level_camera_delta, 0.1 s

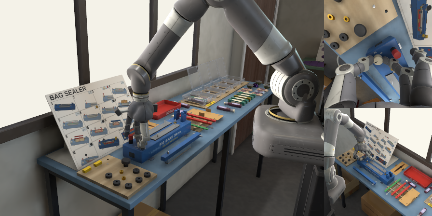R -70 530 1076, -1 100 1, -36 -1 93, 20, tips 0 -23 174, 30 95 176, 0 21 177, -30 104 173. Base. Camera 595, 1 34 94, 100 -3 0

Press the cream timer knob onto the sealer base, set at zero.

R500501500501500500485t500527488i500501500m500457477r500504497 B500500500
